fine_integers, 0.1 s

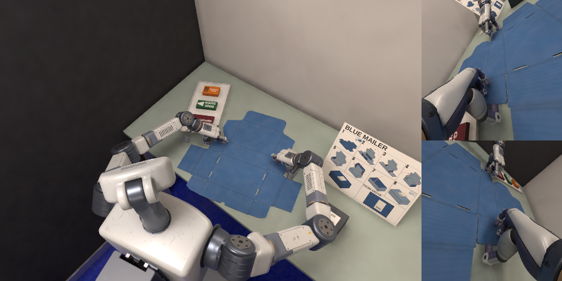R 627 -175 1, 5 13 -99, 35 93 14, 31, tips 15 15 107, 16 78 107, 6 44 74, -10 40 66, -21 39 60. L 629 165 1, 5 -12 -99, -34 93 -13, 31, tips 15 -15 108, 16 -78 108, 6 -43 74, -10 -40 66, -22 -39 60. Base. Camera -146 -382 1352, 47 35 -81, 45 -89 -12
62739,-17493,126,5513,30564,2082,3064,1522,1500,10729,1596,7761,10728,627,4367,7397,-1010,4041,6612,-2143,3917,5962,62916,16494,138,-5391,30646,-2042,3084,1495,-1474,10768,1595,-7779,10775,633,-4338,7414,-982,-4022,6577,-2159,-3903,5959,0,0,0

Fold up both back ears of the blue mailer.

62778,-17083,1091,5509,30561,2158,2944,1585,1567,10632,1552,7780,10721,627,4364,7329,-1012,4039,6621,-2100,3919,5894,62879,16095,1046,-5390,30653,-2139,2937,1567,-1614,10720,1598,-7785,10771,632,-4342,7382,-983,-4024,6587,-2137,-3905,5966,-5,-22,0
